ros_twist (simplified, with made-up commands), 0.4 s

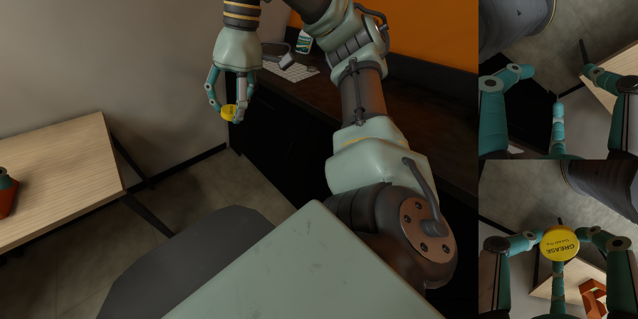R 363 -213 310, 0 14 -99, -18 98 13, 48, tips 0 -31 146, 29 17 146, -28 16 146. L 364 218 306, 0 -15 -99, 17 97 -14, 73, tips 0 45 147, 38 -23 147, -38 -22 147. Base. Head -34 50. Camera 85 -41 520, 53 -36 -77, -56 -83 0

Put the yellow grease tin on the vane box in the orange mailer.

right_twist: {linear: {x: 0.001, y: 0.000, z: 0.000}, angular: {x: 0.00, y: 0.00, z: 0.00}}
right_gripper: {position: 0.033}
right_thumb: {thumb_x: 0.000, thumb_y: 0.000, thumb_z: 0.000}
right_index: {index_x: 0.000, index_y: 0.000, index_z: 0.000}
right_middle: {middle_x: 0.000, middle_y: 0.000, middle_z: 0.000}
left_twist: {linear: {x: 0.001, y: 0.000, z: 0.000}, angular: {x: 0.00, y: 0.00, z: 0.00}}
left_gripper: {position: 0.074}
left_thumb: {thumb_x: 0.000, thumb_y: 0.000, thumb_z: 0.000}
left_index: {index_x: 0.000, index_y: 0.000, index_z: 0.000}
left_middle: {middle_x: 0.000, middle_y: 0.000, middle_z: 0.000}
cmd_vel: {linear: {x: -0.046, y: 0.025}, angular: {z: 0.010}}
head: {pan: 0.00, tilt: 0.00}
